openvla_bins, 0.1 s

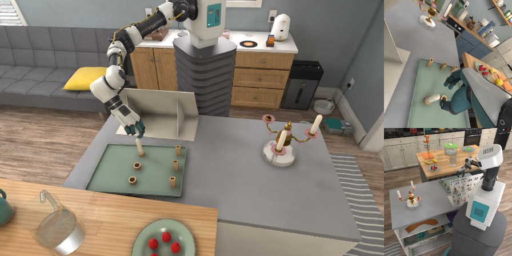R -240 19 934, 2 74 68, 84 35 -41, 34, tips 15 22 125, 24 71 126, 6 72 125, -10 40 66, -22 39 59. Base. Camera 798, -3 -74 -68

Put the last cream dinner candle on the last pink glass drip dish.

128 132 132 128 128 128 92 128 128 128 128 128 128 128 128 128 128 128 128 128 128 128 128 128 128
